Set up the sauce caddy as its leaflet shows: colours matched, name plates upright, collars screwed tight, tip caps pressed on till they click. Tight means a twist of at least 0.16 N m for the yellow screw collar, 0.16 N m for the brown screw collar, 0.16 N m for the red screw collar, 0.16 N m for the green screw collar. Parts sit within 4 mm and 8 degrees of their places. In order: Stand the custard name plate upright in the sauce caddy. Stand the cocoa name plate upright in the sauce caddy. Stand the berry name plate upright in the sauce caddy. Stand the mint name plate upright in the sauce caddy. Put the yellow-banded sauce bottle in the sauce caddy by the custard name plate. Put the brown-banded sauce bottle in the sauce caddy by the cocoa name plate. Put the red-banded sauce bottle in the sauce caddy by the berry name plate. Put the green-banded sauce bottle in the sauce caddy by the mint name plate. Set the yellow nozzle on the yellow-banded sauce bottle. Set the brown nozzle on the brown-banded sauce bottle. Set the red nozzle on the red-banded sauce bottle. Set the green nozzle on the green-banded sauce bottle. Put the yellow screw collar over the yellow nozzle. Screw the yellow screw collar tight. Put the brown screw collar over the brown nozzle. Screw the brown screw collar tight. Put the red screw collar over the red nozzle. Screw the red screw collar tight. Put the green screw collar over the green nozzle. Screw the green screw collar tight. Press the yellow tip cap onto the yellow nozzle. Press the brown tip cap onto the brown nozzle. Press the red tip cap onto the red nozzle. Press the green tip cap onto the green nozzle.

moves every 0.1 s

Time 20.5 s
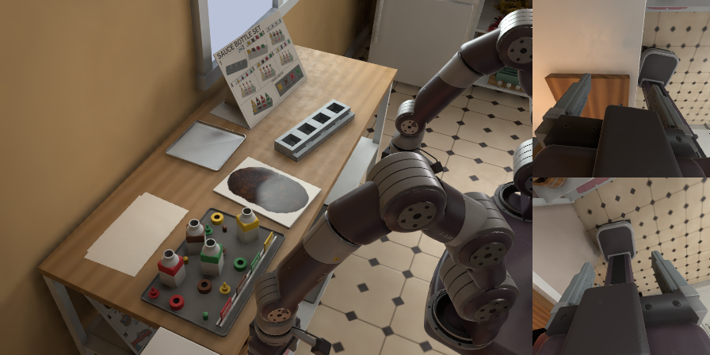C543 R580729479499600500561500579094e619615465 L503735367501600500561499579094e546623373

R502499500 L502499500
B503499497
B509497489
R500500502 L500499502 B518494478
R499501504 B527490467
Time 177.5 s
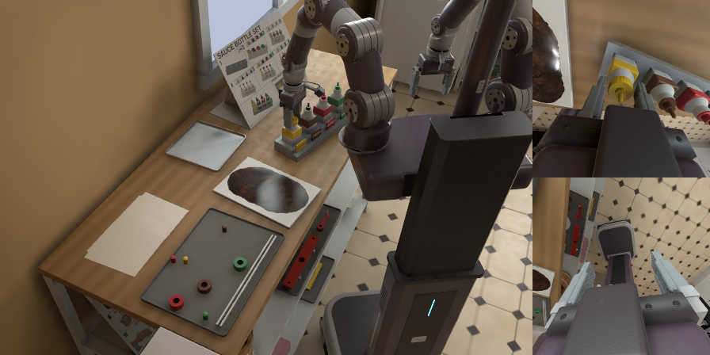C543 R629729591500600501599500511094e645615554 L524763597501600500544500590047e538645566

L500499499500462500500
L501499499500483500500
L501499500500496500460
L501499500500500500460
L501499499500500500463
hold
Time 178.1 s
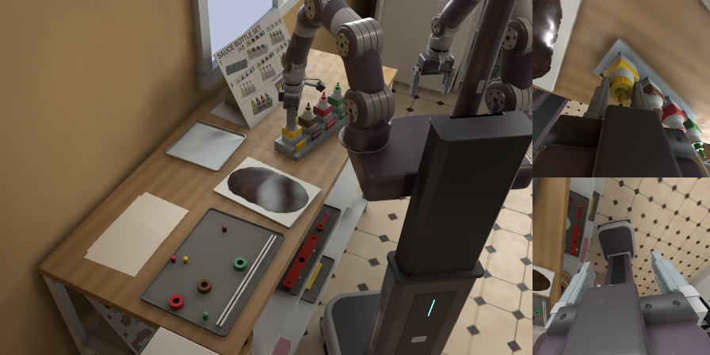C543 R629729591500600501599500511094e645615554 L524763597501600500520500598037e538644566

L501499499500512500500
L501500499500532500500
L501500499500545500500
L501500499500549500500
L501500499500549500500
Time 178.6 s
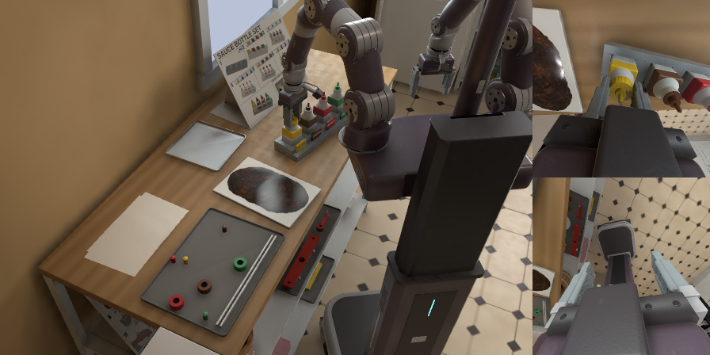C543 R629729591500600501599500511094e645615554 L524763597502600499572500569037e538645567

L501500499500549500500
L501500499500549500500
L501500499500549500500
L501500499500549500500
L501500499500549500500
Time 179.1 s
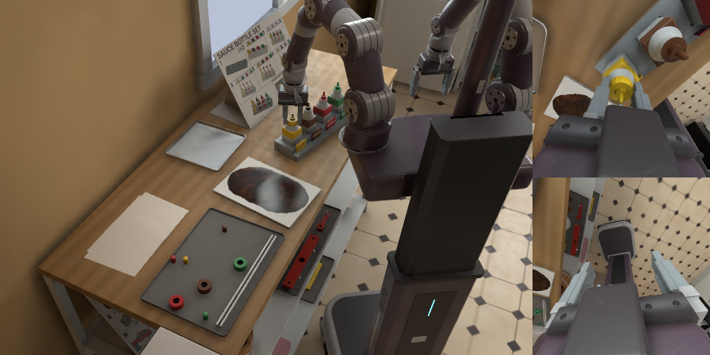C543 R629729591500600501599500511094e645615554 L524763597501600498598498481037e539645567

L501500499500549500500
L500500499500549500500
L500500499501549500500
L500500499501549500500
L500500499500549500500
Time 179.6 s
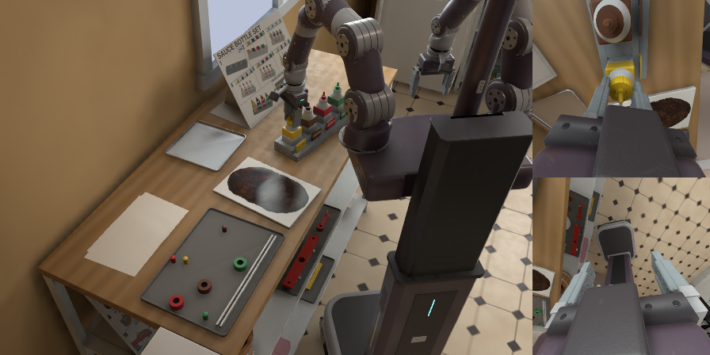C543 R629729591500600501599500511094e645615554 L524763597500600498542498409037e539645567

L500500499500549500500
L500500499500549500500
L500500499500549500500
L500500499501549500500
L500500499501549500500
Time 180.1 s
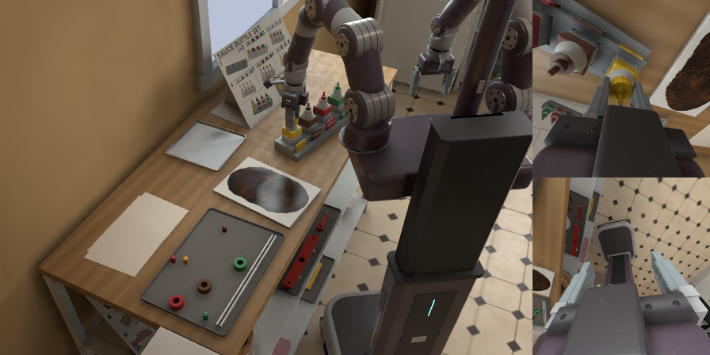C543 R629729591500600501599500511094e645615554 L524763597500600499451499413037e539645567

L500500499500537500500
L500500499500517500500
hold
hold
L500500499500500500510
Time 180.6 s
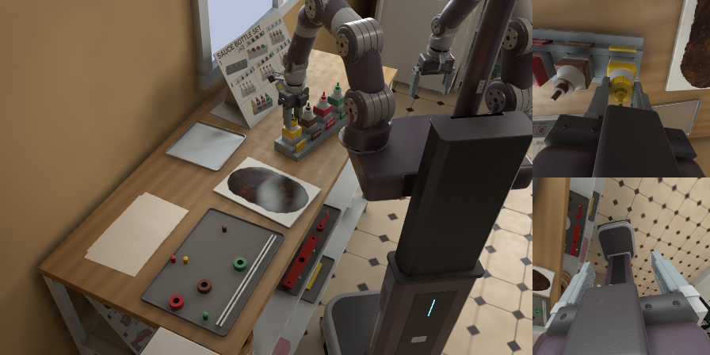C543 R629729591500600501599500511094e645615554 L524763597500600499424499435037e539645567

hold
hold
hold
L501498499500496501500
L501498499500478501500
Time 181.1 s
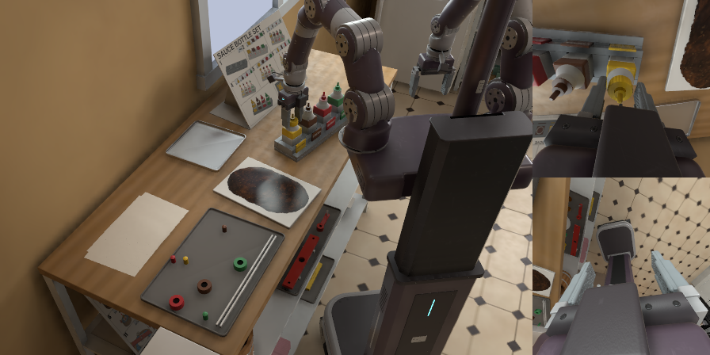C543 R629729591500600501599500511094e645615554 L524763597499600499426499433047e539645567

L502498499500458500500
L501498500500449500500
L501499500500449500500
L501499499500449500500
L501499499500448500500
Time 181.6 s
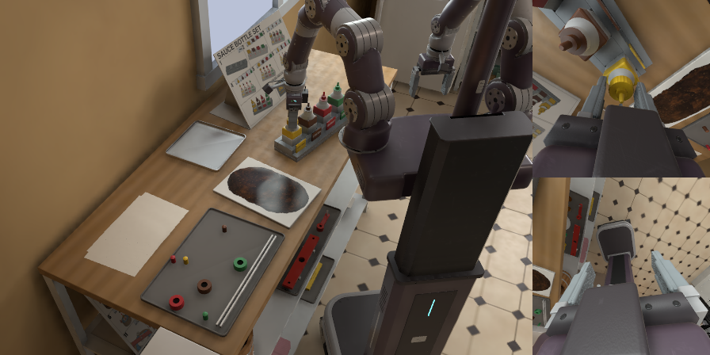C543 R629729591500600501599500511094e645615554 L524763597500600498508498400047e539645567

L501499499500449500500
L501499499500449500500
L500499499500448500500
L500499499500448500500
L501499499500448500500
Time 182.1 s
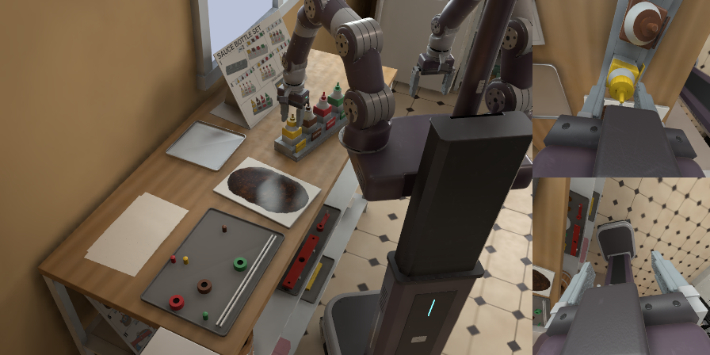C543 R629729591500600501599500511094e645615554 L524763597501600498588498452047e538645567

L501499499500448500500
L501499500500449500500
L501500500500449500500
L501500499500449500500
L501499498500448500500
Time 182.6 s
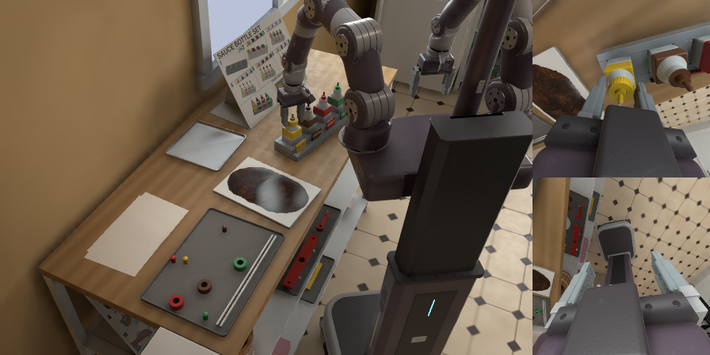C543 R629729591500600501599500511094e645615554 L524763597501600499588499548047e538645567

L501499499500448500500
L501499499500448500500
L500499499500449500500
L500499499500453500500
L501499499500471500500
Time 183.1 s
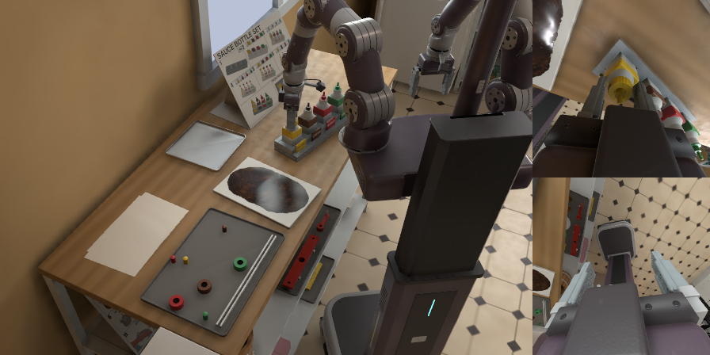C543 R629729591500600501599500511094e645615554 L524763597501600500509500600047e538645567

L501499499500490500460
L501499499501498500460
L501499500501501500463
L500499500500501500500
L500499500500504500500
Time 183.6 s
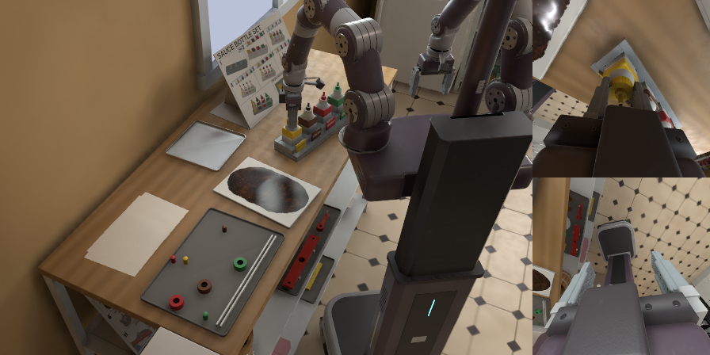C543 R629729591500600501599500511094e645615554 L524763597501600500500500600037e538645567

L501499500500521500500
L501500499501540500500
L501500499501548500500
L501500499500548500500
L501500500500549500500
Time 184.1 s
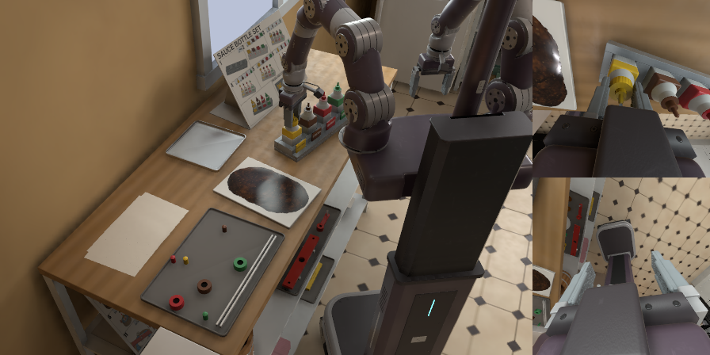C543 R629729591500600501599500511094e645615554 L524763597502600499565500576037e538645567

L501499499500549500500
L501500499500549500500
L501500499500549500500
Re500500501 L501499499500549500500e502503497
L501499499500549500500
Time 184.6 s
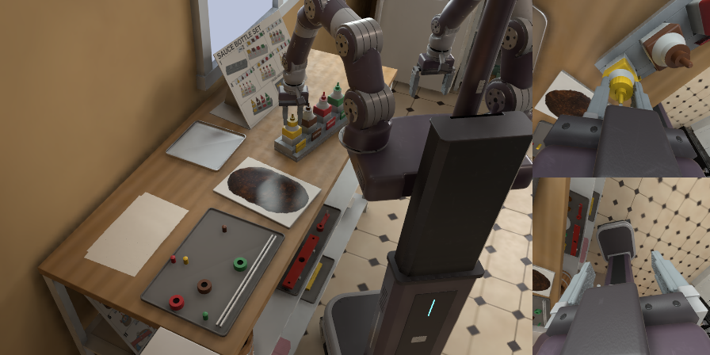C543 R629729591500600501599500511094e645615554 L524764597501600498600499492037e539645567

L501500499500549500500
L501500499500549500500
L501499499500549500500
L500499499500549500500
L500499499500549500500
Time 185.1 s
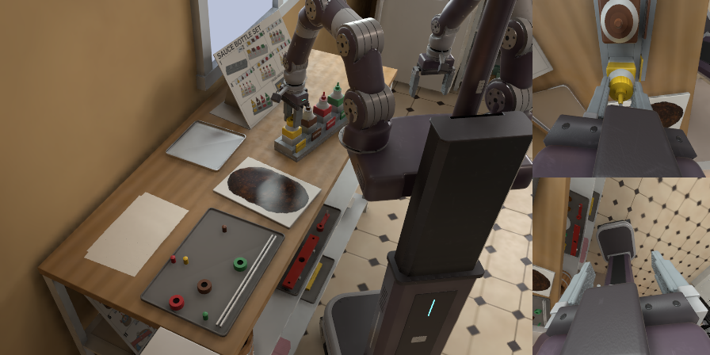C543 R629729591500600501599500511094e645615554 L524764597500600498551498414037e539646567

L500499498500548500500
L500499499500550500500
L500499499500550500500
L500499499500550500500
L501500499500548500500
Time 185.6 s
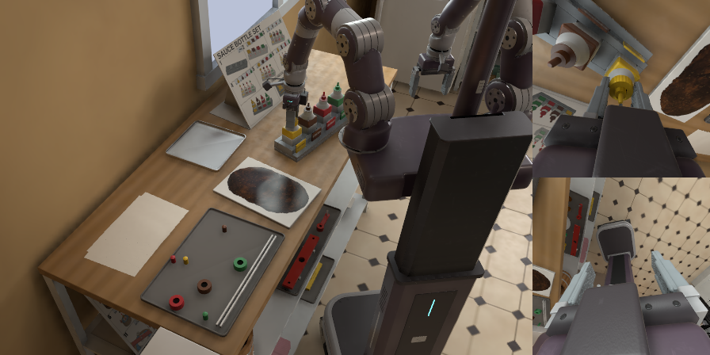C543 R629729591500600501599500511094e645615554 L524764597500600499462499408037e539645567

L501500498500530500500
L501499499500511500500
hold
hold
hold
hold
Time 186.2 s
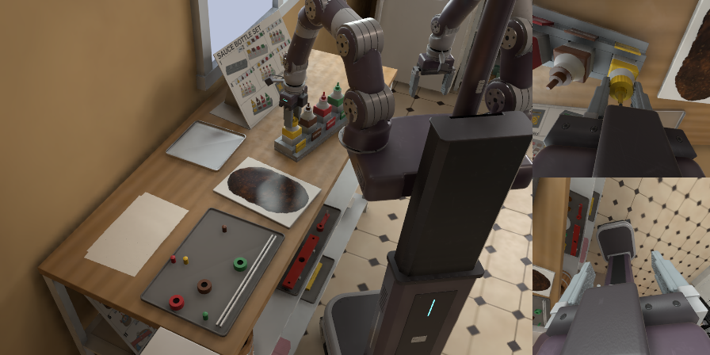C543 R629729591500600501599500511094e645615554 L524764597500600499440499420037e539645567

L501499498500502500515
hold
hold
hold
L500495500
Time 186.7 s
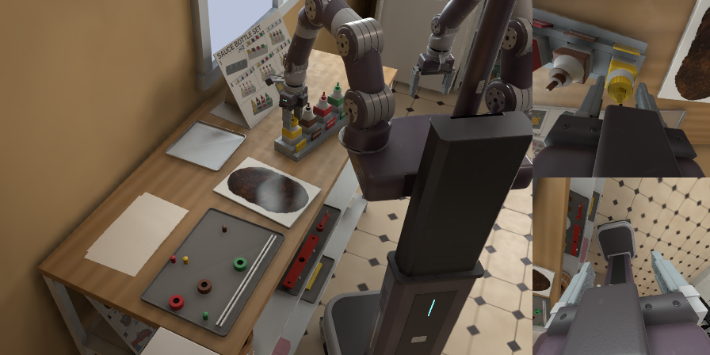C543 R629729591500600501599500511094e645615554 L524764597500600499438499421052e539645567

L501486500
L499475495500496500500
L496463487500489500500
L491462473499482500500
L484471459499477501500
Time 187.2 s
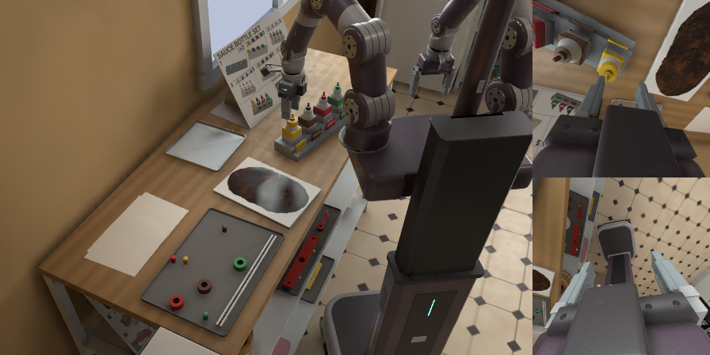C543 R629729591500600501599500511094e645615554 L520748589499600499455499411052e541634557

L479483449499474501500
L477493446499472500500
L477500444499471500500
L478504444499471500500
L478507445499472500500
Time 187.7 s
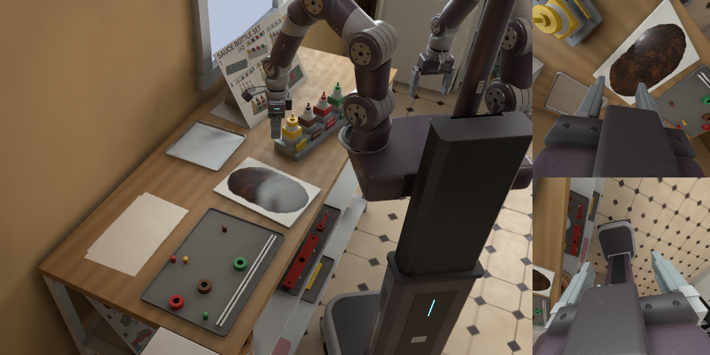C543 R629729591500600501599500511094e645615554 L507746560500600499507499400052e535628541

L478509444499472501500
L478511444499472501500
L479513444499472500500
L479514445498472500500
L478515445498472501500
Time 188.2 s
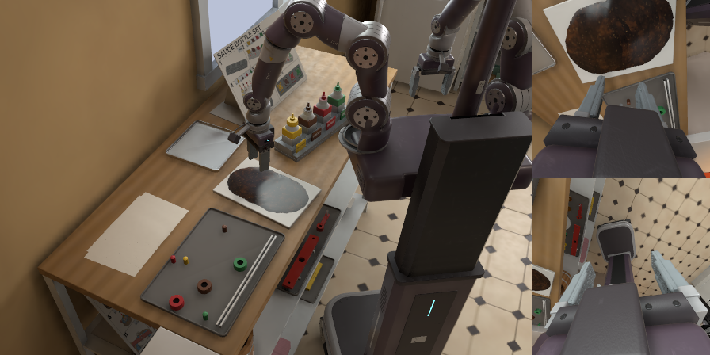C543 R629729591500600501599500511094e645615554 L494754531502600500557499418052e523631526

L479515445498472501500
L479515446499472501500
L479516446499472501500
L479517445498472500500
L479516446498472500500
